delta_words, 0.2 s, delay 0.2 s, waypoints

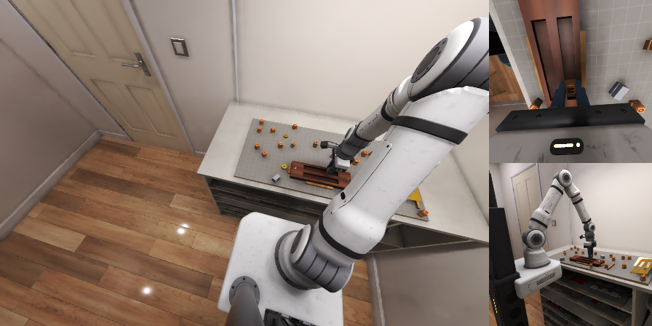R 401 659 384, 0 100 0, 25 0 97, 18. Base. Camera 1574, 0 84 54, 100 0 0

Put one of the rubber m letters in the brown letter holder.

R down 11 close 18 B500500500
